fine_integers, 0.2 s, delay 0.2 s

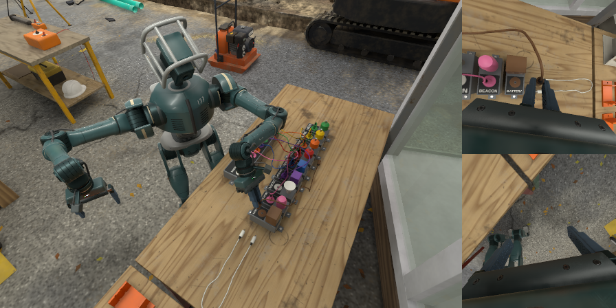R 399 -442 235, 0 0 -100, 0 -100 0, 110. L 614 72 187, 55 5 -84, 37 -91 19, 14. Base. Camera 1022 -196 988, -62 27 -74, 44 90 -4
39890,-44232,23467,-31409,3,-3,11000,61393,7158,18732,28670,6435,8678,1352,0,0,0

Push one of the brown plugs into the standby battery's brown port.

39893,-44227,23487,-31412,2,-6,11000,58829,10617,11351,30193,4480,10090,0,-3,14,0
